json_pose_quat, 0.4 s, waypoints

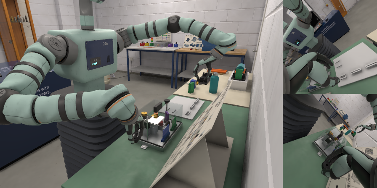R 426 -228 114, 1 0 -100, -4 100 0, 19, tips 13 22 104, 20 54 106, 5 52 105. L 511 300 213, 0 0 -100, 95 32 0, 35, tips 13 -15 104, 20 -63 106, 6 -63 105. Base. Camera 715 -652 469, -49 80 -36, 85 52 -2
{"right": {"position": [0.426, -0.228, 0.114], "rotation": [0.003, -0.019, 1.000, 0.002], "gripper": 0.019, "thumb": [0.013, 0.022, 0.104], "index": [0.020, 0.054, 0.106], "middle": [0.005, 0.052, 0.105]}, "left": {"position": [0.511, 0.300, 0.213], "rotation": [0.000, 0.582, 0.814, 0.002], "gripper": 0.035, "thumb": [0.013, -0.015, 0.104], "index": [0.020, -0.063, 0.106], "middle": [0.006, -0.063, 0.105]}, "base": [0.000, 0.000, 0.000]}

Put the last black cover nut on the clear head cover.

{"right": {"position": [0.422, -0.209, 0.125], "rotation": [0.002, -0.120, 0.993, 0.002], "gripper": 0.005, "thumb": [0.014, 0.032, 0.102], "index": [0.019, 0.049, 0.104], "middle": [0.006, 0.048, 0.103]}, "left": {"rotation": [0.001, 0.583, 0.812, 0.002], "gripper": 0.036, "thumb": [0.013, -0.016, 0.105]}}
